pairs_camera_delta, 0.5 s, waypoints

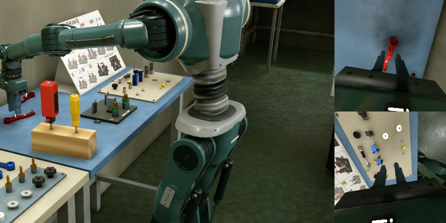R -75 -248 2089, -4 92 38, 93 18 -32, 24. L -544 -8 1760, -4 92 38, -77 -27 58, 28. Base. Camera 734, 4 -92 -39

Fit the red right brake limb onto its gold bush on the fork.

R: position x=+0 y=+0 z=+0 rotation rx=+0.1 ry=-0.3 rz=-0.4 | L: position x=-1 y=+25 z=+11 rotation rx=+0.0 ry=+0.0 rz=+0.0 grip=-1 | base forward=+0 left=+0 turn_left=+0.0
